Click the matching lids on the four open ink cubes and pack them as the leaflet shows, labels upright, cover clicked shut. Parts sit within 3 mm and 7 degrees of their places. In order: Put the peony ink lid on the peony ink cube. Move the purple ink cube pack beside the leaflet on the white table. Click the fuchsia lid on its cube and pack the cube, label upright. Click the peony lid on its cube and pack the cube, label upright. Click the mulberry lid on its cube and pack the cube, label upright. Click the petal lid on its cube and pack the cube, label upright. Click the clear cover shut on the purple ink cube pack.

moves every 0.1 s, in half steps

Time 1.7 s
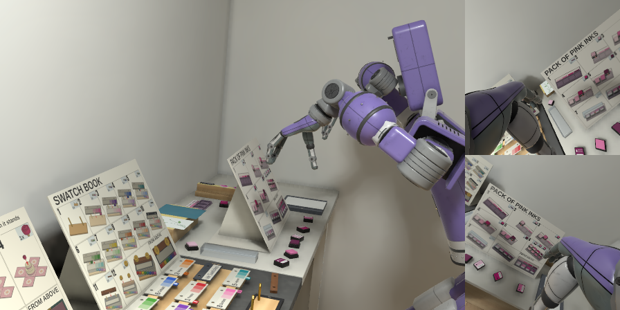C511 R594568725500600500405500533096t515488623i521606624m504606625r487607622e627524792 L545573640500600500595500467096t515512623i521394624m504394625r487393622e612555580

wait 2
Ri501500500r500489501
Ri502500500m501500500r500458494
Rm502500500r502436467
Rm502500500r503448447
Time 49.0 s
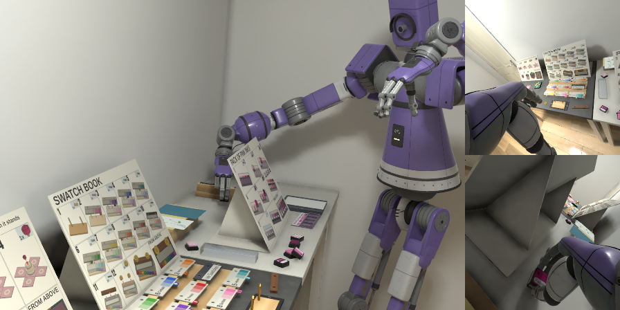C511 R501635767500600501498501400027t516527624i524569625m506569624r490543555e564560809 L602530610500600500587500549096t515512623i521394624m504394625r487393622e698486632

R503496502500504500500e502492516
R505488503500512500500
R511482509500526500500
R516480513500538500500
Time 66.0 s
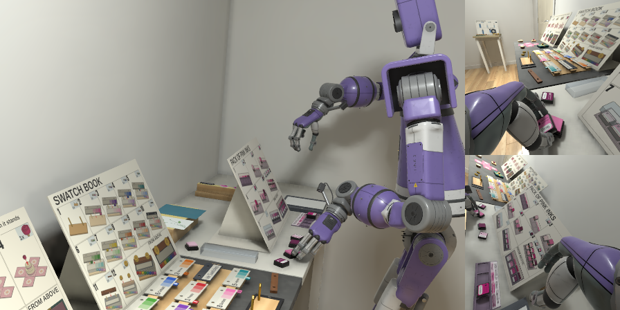C511 R568585764500600500411500454042t516519624i524575625m506576625r490540566e658531803 L558640653449585516529500596031t515475624i524430625m506429625r490460566e628592607

Lt503470489i498513496m499512495r500500497
Lt503471489i499514496m499513495r500500497
L500490500t503470489i499516496m499515495r500500497
L500480500t503471489r500500497
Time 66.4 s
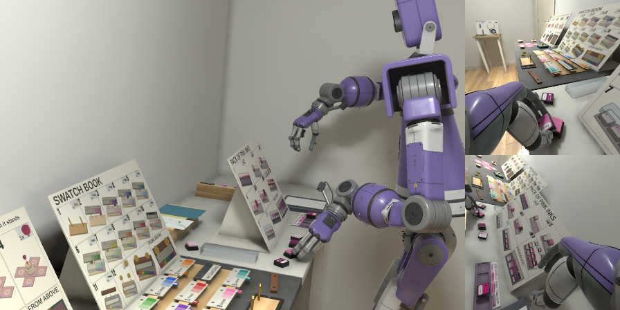C511 R568585764500600500411500454042t516519624i524575625m506576625r490540566e658531803 L558639653449585516529500596027t516472623i524430625m506430624r490459562e628592607

L498474500499506496500r500500497
L496474501496512491500r500499497
L492480502494520485500
L488486503491526482500r500499497e466492478
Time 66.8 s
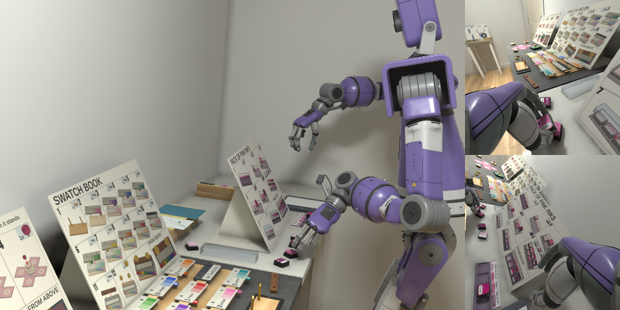C511 R568585764500600500411500454042t516519624i524575625m506576625r490540566e658531803 L557635653457588517537500593027t516472623i524430625m506430624r490459559e626592604

L484488504488532478500
L484490502486536475500
L486492503484536475500r500499499
L487492505482536478500
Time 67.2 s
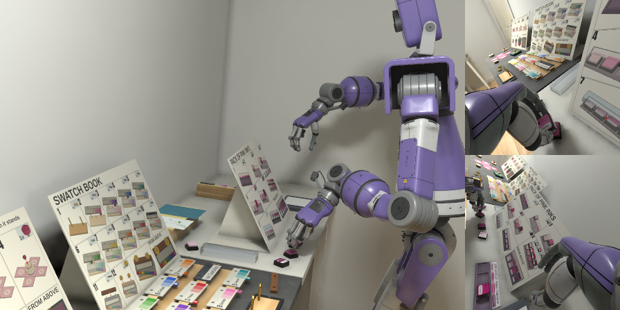C511 R568585764500600500411500454042t516519624i524575625m506576625r490540566e658531803 L555633654477596516559500581027t516472623i524430625m506430624r490458556e617590600

L485492506482536478500
L487492505481534480500
L489494505482530484500e456492498
L491496504484526485500
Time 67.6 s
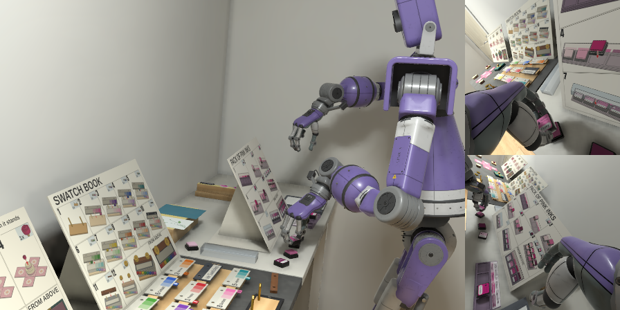C511 R568585764500600500411500454042t516519624i524575625m506576625r490540566e658531803 L553632655496600504579500561027t516472623i524430625m506430624r490457556e608588599

L493498504489518490500
L497498503495510495500
hold
L500500500498502499500
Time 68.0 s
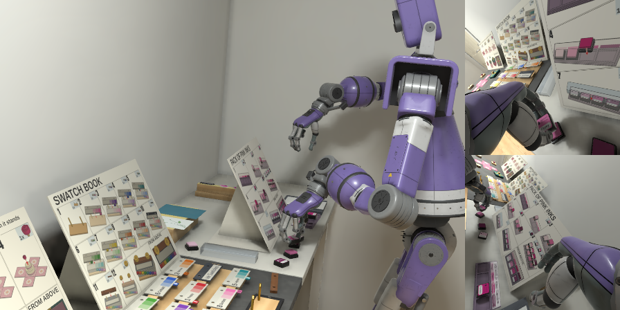C511 R568585764500600500411500454042t516519624i524575625m506576625r490540566e658531803 L552631655500600500583500556027t516472623i524430625m506430624r490457556e604588600

hold
hold
L500510500
L502522500
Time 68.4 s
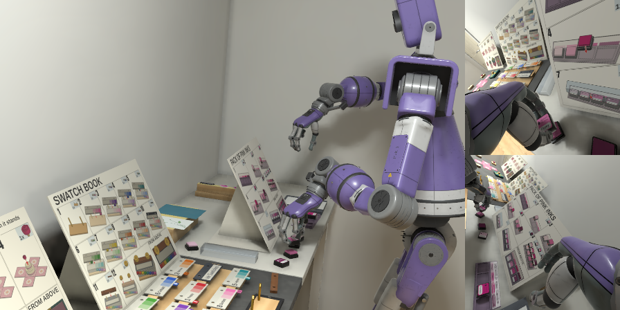C511 R568585764500600500411500454042t516519624i524575625m506576625r490540566e658531803 L552633655500600500583500555027t516472623i524430625m506430624r490457556e604588600

L502528500
L500528500
L500524500
L500518500
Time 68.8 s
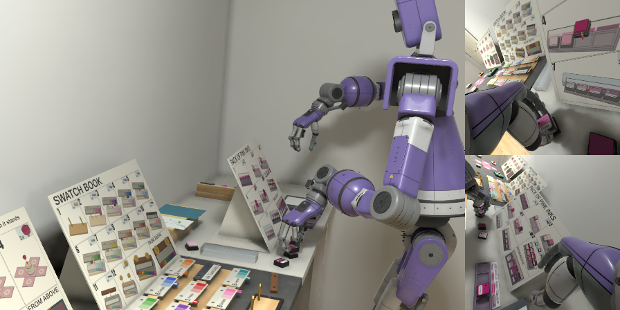C511 R568585764500600500411500454042t516519624i524575625m506576625r490540566e658531803 L552638655500600500583500555027t516472623i524430625m506430624r490457556e606588600

L500516500
L500514500
L500514500
L500514500
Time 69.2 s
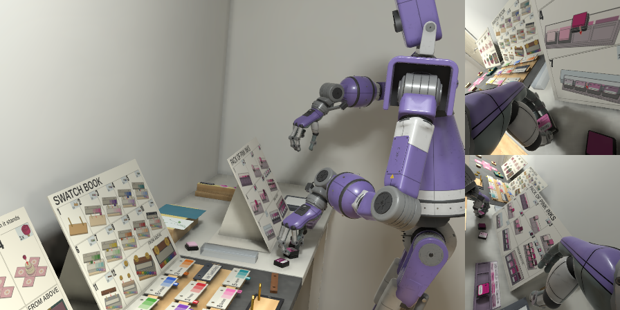C511 R569585764500600500411500454042t516519624i524575625m506576625r490540566e658531803 L552640655500600500583500556027t515473623i524431625m506431624r490457556e606589601

L500518500
L500522500
hold
L501520498
hold
L502520500
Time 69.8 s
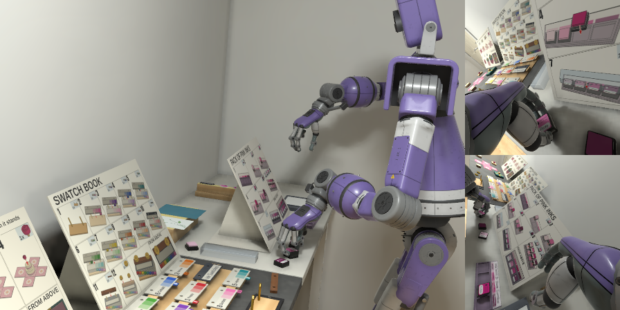C511 R569585764500600500411500454042t516519624i524575625m506576625r490540566e658532803 L552641655499600500583501556027t515473623i524431625m505431624r490457556e606589601

hold
hold
L502510500
L502500500
L502490500e492494494
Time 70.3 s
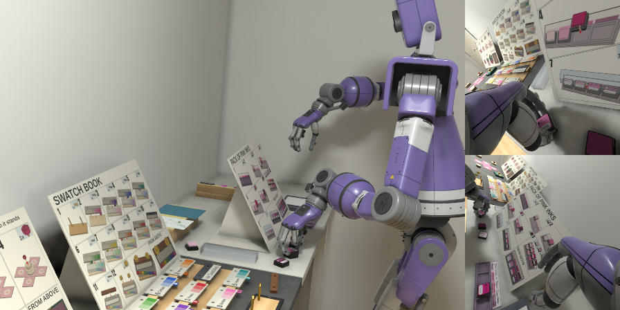C511 R568585764500600500411500454042t516519624i524575625m506576625r490540566e658532803 L552641655500600500583500555027t515473623i524431625m506431624r490457556e606589601

L501480504500502500500
L501468522500510502500
L507466544500518500500
L511472571500528498500
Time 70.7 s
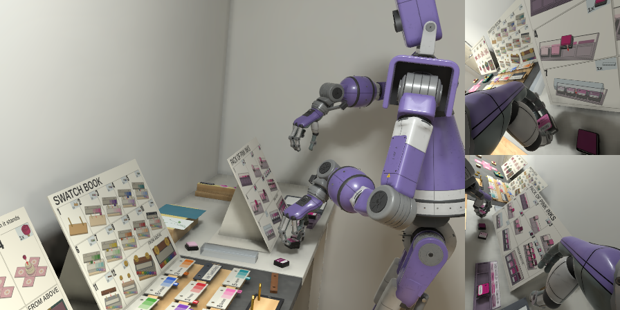C511 R568585764500600500411500454042t516519624i524575625m506576625r490540566e658531803 L553634661500600500588500547027t515473623i524431625m506431624r490457556e604589602

L516486589500534498500
L521492602500536500500e480514554
L525492603502534500500e479514559
L529490602502532500500e485512563
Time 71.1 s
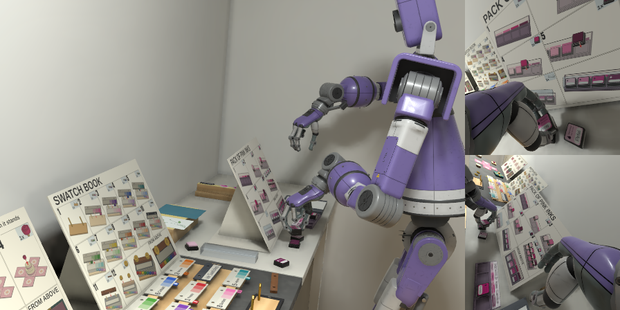C511 R568585764500600500411500454042t516519624i524575625m506576625r490540566e658531803 L558632683500600500597500523027t515473623i524431625m506431624r490457556e600592614

L533492599500530500500e491512566
L534492599500530500500e492508568
L537498600502530500500e494506567
L537500602502530500500e496504569
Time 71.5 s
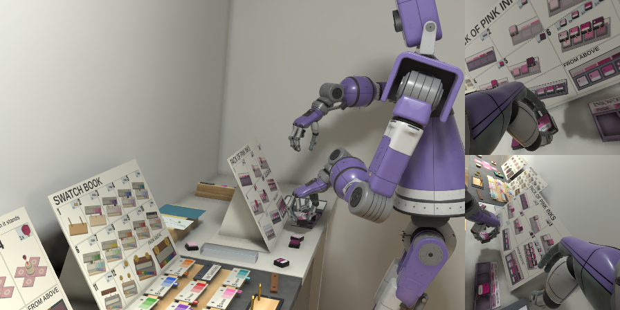C511 R568585764500600500411500454042t516519624i524575625m506576625r490540566e658531803 L565631705500600500600500501027t515473623i524431625m506431624r490457556e598594628

L537502602502530500500e496500569
L536504598500532500500
L534504597502532500500
L530506587502528500500
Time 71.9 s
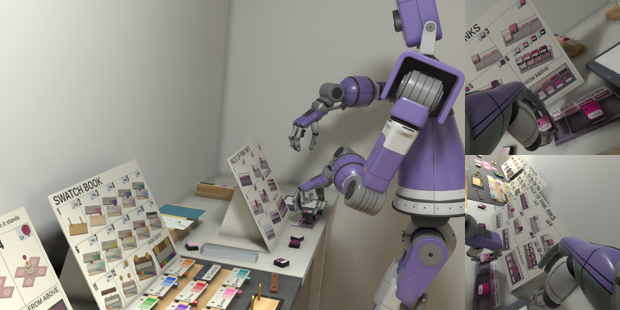C511 R568585764500600500411500454042t516519624i524575625m506576625r490540566e658531803 L573632727500600500597500477027t515473623i524431625m506431624r490457556e597593644

L526508574502524500500e496490550
L518508549502516500500e490490533
L511506528502510500500e488492519
L505504511e492496508
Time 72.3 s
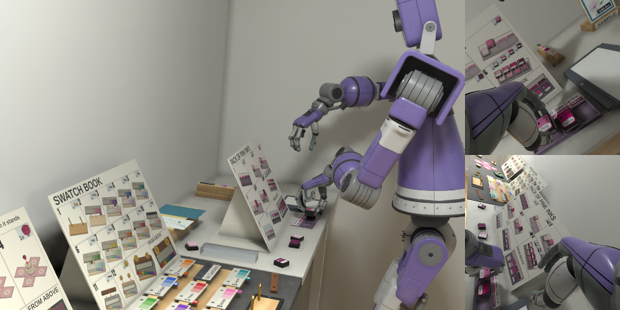C511 R568585764500600500411500454042t516519624i524575625m506576625r490540566e658531803 L576633736500600500594500467027t515473623i524431625m506431624r490457556e596591652

L501502504
hold
hold
L500510500
L500520498
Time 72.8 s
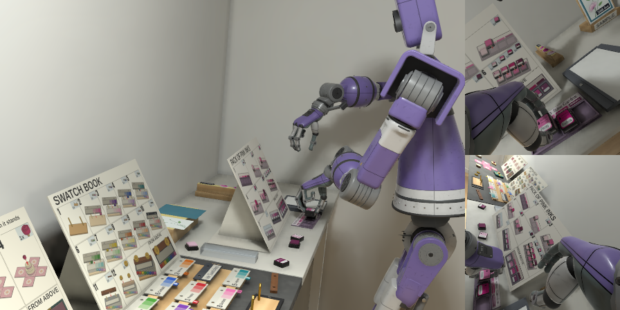C511 R568585764500600500411500454042t516519624i524575625m506576625r490540566e658531803 L576634736500600500594500467027t515473623i524431625m506431624r490457556e595591652

L500522498
L500520500
L500516500
L500514500
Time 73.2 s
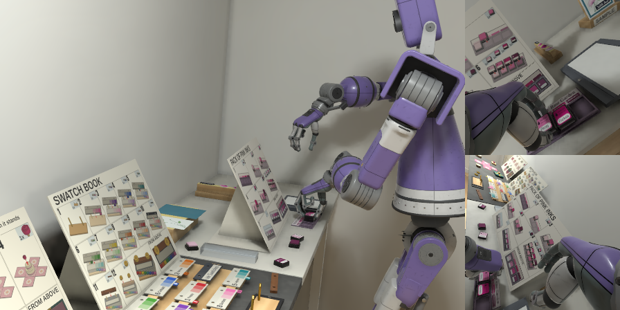C511 R568585764500600500411500454042t516519624i524575625m506576625r490540566e658531803 L576638736500600500594500467027t515473623i524431625m506431624r490457556e596592652

L500510500
L502508500
hold
L500502500
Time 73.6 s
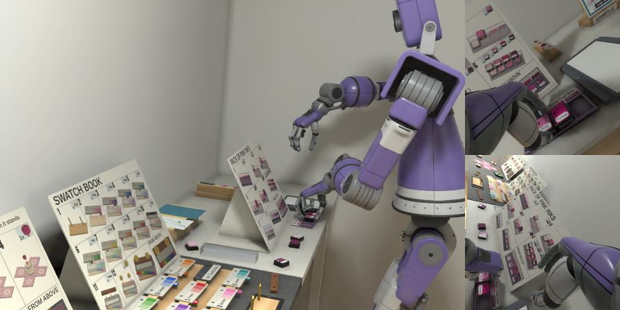C511 R568585764500600500411500454042t516519624i524575625m506576625r490540566e658531803 L576640736500600501594500467027t515473623i524431625m506431624r490457556e597592652

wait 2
Lt502477493i498511497m500511496
Lt500492498i499504499m500504499
Lt500501500i500499500m500499500
Lt500501500i501499500
Lt500501500i501498500m500498500
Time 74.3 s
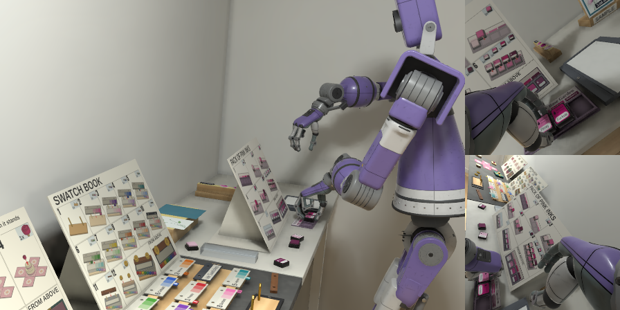C511 R568585764500600500411500454042t516519624i524575625m506576625r490540566e658531803 L576640736500600501594500467030t515475624i523430625m506430624r490457556e597592652

Lt500502500i500498500m500498500
Lt500506500i500495500m500495500r500501501
Lt500507500r500501505
Lt500505500i500498500
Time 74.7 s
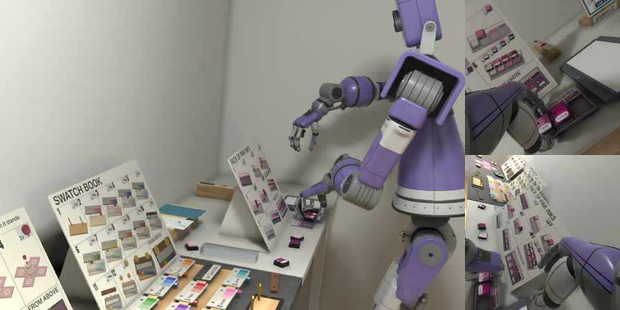C511 R568585764500600500411500454042t516519624i524575625m506576625r490540566e658531803 L576640736500600500594500467041t515481624i524425625m506425624r490458559e597592652

Lm500500501r500501505
L500498500r500501505
L500488500r500501505
L499476496
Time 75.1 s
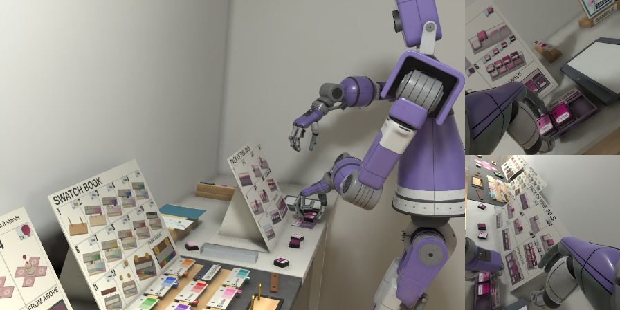C511 R568585764500600500411500454042t516519624i524575625m506576625r490540566e658531803 L576638736500600500594500467042t515482624i524425625m506425625r490459565e597592652

L495458487t500500501
L488444470500502500500
L479450441498508500500m501500500e468498444
L473466416498510499500e463496416
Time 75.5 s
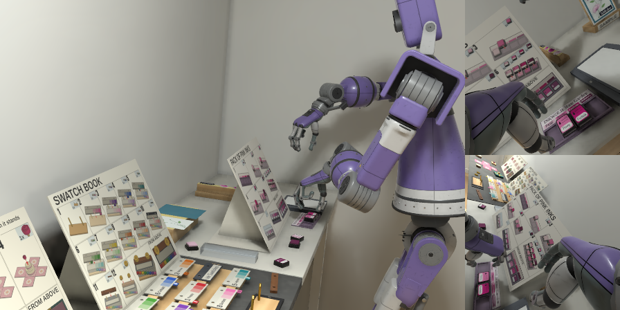C511 R568585764500600500411500454042t516519624i524575625m506576625r490540566e658531803 L573628727500600500593500464042t515482625i524425625m506425625r490459566e593592645

L467480401500512498500e466492395
L464490396500512500500e472486385
L464498396500512500500e478476384
L465500397500512500500e482466383
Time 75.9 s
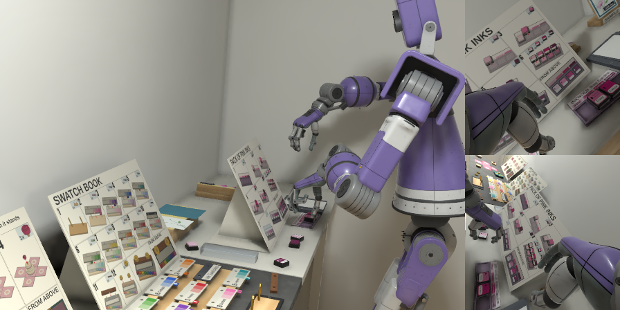C511 R568585764500600500411500454042t516519624i524575625m506576625r490540566e658531803 L566626707500600500590500457042t515482625i524425625m507425625r490459566e587588621

L467500399500512500500e486456386
L466500395498512500500e490446385
L466500397498512499500e494436390
L465500397500512498500e499426393
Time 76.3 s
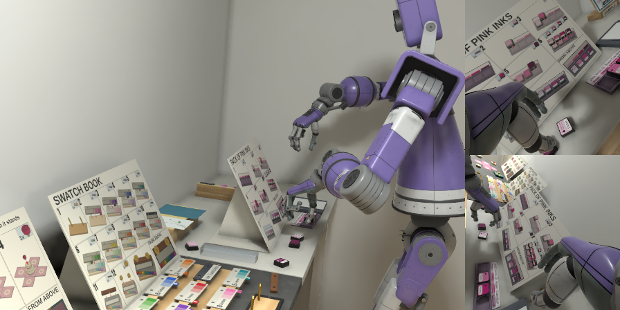C511 R568585764500600500411500454042t516519624i524575625m506576625r490540566e658531803 L558626682500600500585500447042t515482625i524425625m507425625r490459566e585577596

L464502394500512500500e503416396
L466502397500512500500e506412408
L466502397500512500500e509408420
L465504397500512500500t500502500i500498501m500498500
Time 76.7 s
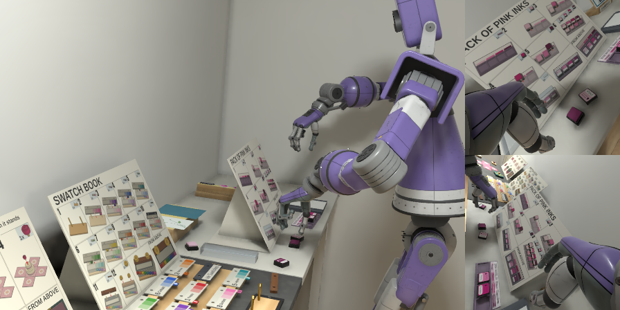C511 R568585764500600500411500454042t516519624i524575625m506576625r490540566e658531803 L551626659500600500580500439042t515482625i524425625m507425625r490459566e586558576

L465510397500512500500
L467518401500510500500i500498500
L474532418500508500500
L479542441500508500500
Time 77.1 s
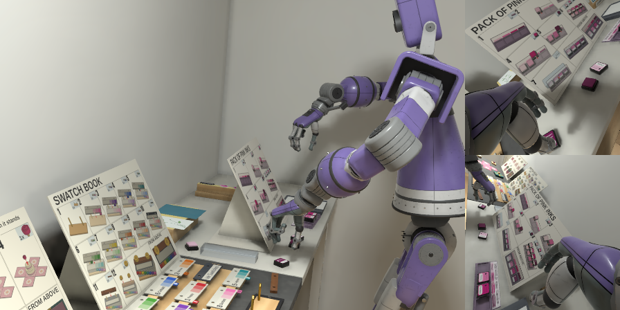C511 R568585764500600500411500454042t516519624i524575625m506576625r490540566e658531803 L545630642500600500575500434046t515484625i524423625m507423625r490459566e589543567

L488538466
L496530484
L499516496
L500506500
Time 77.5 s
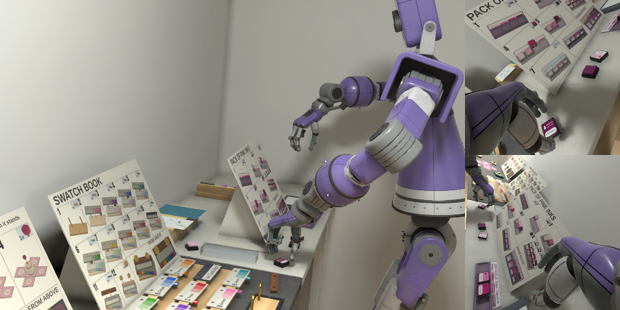C511 R568585764500600500411500454042t516519624i524575625m506576625r490540566e658531803 L544637637500600500574500433046t515484625i524423625m507423625r490459566e590544567

hold
hold
L500512500t500498500i500502500m500501500
L500524500t500493499m499503499
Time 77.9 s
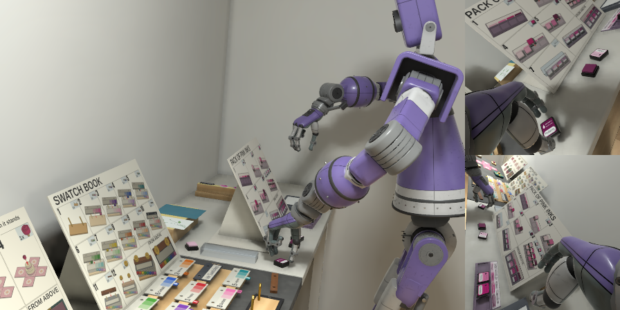C511 R568585764500600500411500454042t516519624i524575625m506576625r490540566e658531803 L544639637500600500574500433045t515483625i524423625m507424625r490459566e590545567

L500526500t500497500m500502500
L500522500t500496499i500502500m500502500
Lt501487498i499507499m500506499r500500498
L502504500t500496500i500504500m500504500r500501500
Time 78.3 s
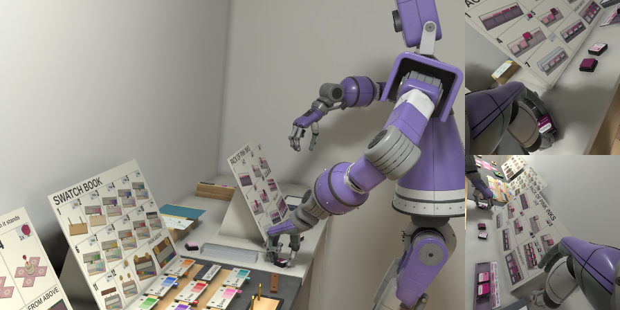C511 R568585764500600500411500454042t516519624i524575625m506576625r490540566e658531803 L544642637500600500574500433031t515474624i524428625m506428625r490459565e590548568

Lt500498500i500504500m500504500
Lt500497500i500502500m500502500r500500501
L500502500t502482495i499508498m500508497r500499498
Lt503470489i498513496m499513495r500500497
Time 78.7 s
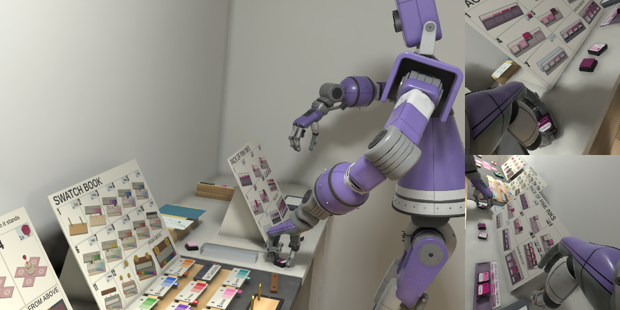C511 R568585764500600500411500454042t516519624i524575625m506576625r490540566e658531803 L544642637500600500574500433028t515473624i524430625m507430625r490459565e590548568

Lt503470488i498514496m499514495r500500497
L500498500t503470488i498516496m499515495r500500497
L500490500i499516496m500516495r500500497
L500478502
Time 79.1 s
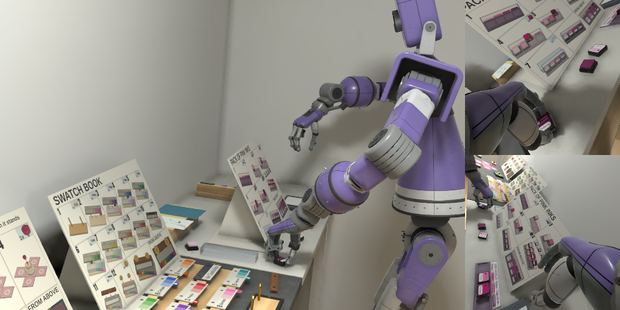C511 R568585764500600500411500454042t516519624i524575625m506576625r490540566e658531803 L544641637500600500574500433027t516472623i523430625m506430625r490460561e590548568

L501460506500504498500r500499497
L503446514500512498500
L510448531502524500500
L515464546502534500500r500499498
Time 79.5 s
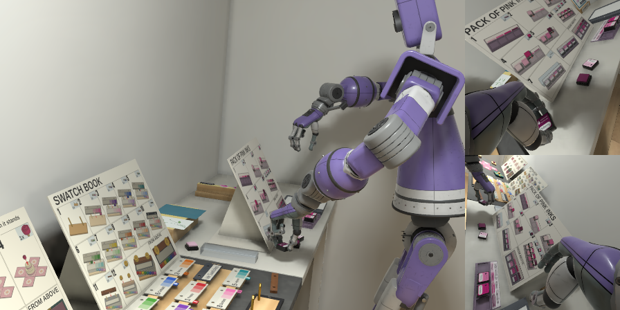C511 R568585764500600500411500454042t516519624i524575625m506576625r490540566e658531803 L546631641500600500565500424027t516472623i524430625m507430625r490459558e589542567

L519478559500546500500
L523490567500552500500
L523496570500554500500m499516494r500499498
L524500572500556500500
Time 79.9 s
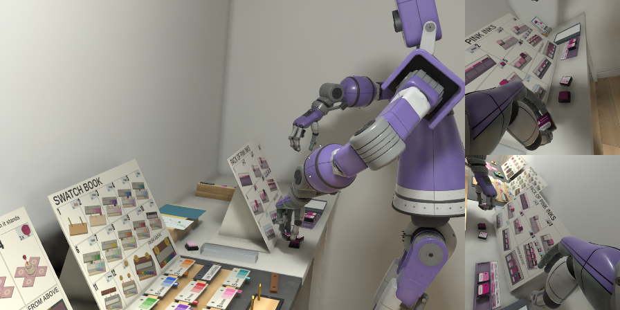C511 R568585764500600500411500454042t516519624i524575625m506576625r490540566e658531803 L550629656500600500532500405027t516472623i524430625m507430625r490457556e582544571

L525500578500562500500
L528500580500562500500e442522557
L524502572500558500500
L519506561500548500500
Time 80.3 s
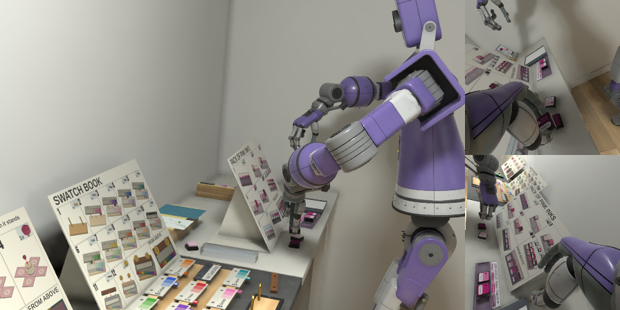C511 R568585764500600500411500454042t516519624i524575625m506576625r490540566e658531803 L555629672500600500489500401027t516472623i524430625m507430625r490457555e570549583

L514510542500532500500
L510512522500518500500
hold
hold
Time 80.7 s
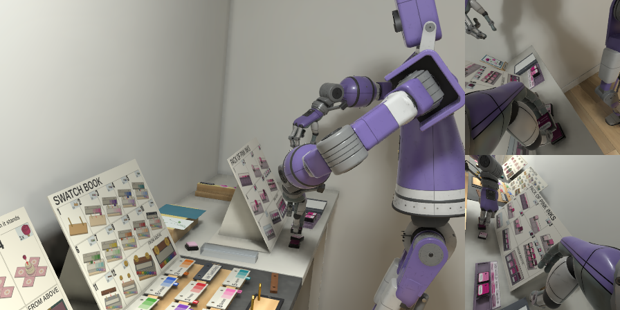C511 R568585764500600500411500454042t516519624i524575625m506576625r490540566e658531803 L557631676500600500477500403027t516472623i524430625m507430625r490457555e567552589

hold
hold
L498506499
L497510497500502500500
L497514497
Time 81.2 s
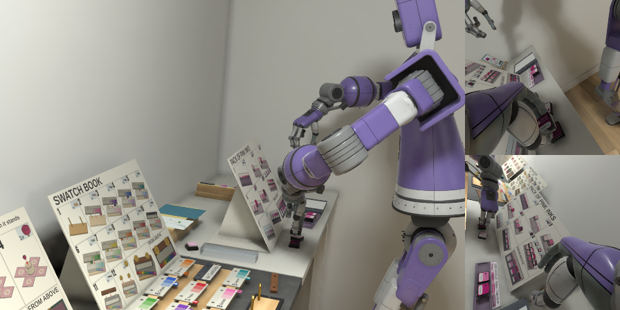C511 R568585764500600500411500454042t516519624i524575625m506576625r490540566e658531803 L557632676500600500477500403027t516472623i524430625m507430625r490457555e567553589

L500516498
L500522498
L500526500
L500522500
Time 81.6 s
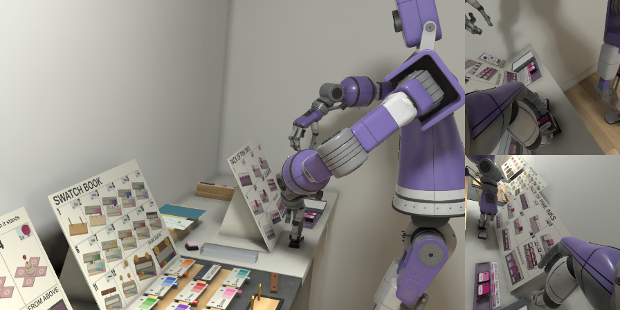C511 R568585764500600500411500454042t516519624i524575625m506576625r490540566e658531803 L556637676500600500477500403027t516472623i524430625m507430625r490457555e567555590

L500518500
L500516500
L500514500
L500514500
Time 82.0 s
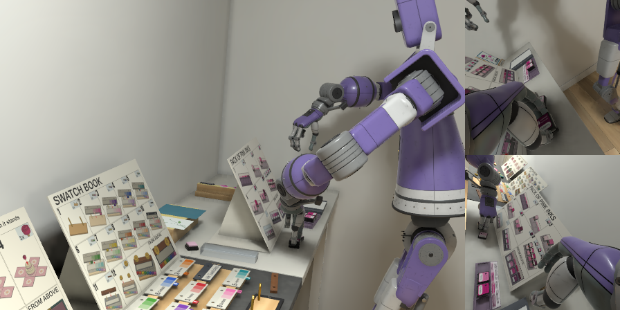C511 R568585764500600500411500454042t516519624i524575625m506576625r490540566e658531803 L556640675500600500477500403027t516472623i524430625m507430625r490457555e567557591

L500514500
L500518500
L500522498
L500520498
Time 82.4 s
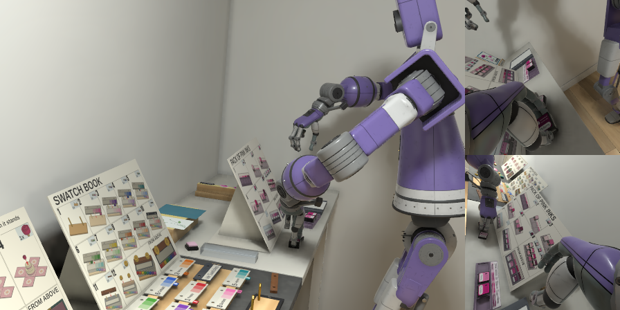C511 R569585764500600500411500454042t516519624i524575625m506576625r490540566e658531803 L556641676500600500477500403027t516473623i524431625m507431624r490457555e568557592

L500520498
hold
hold
L500510498
L500500498
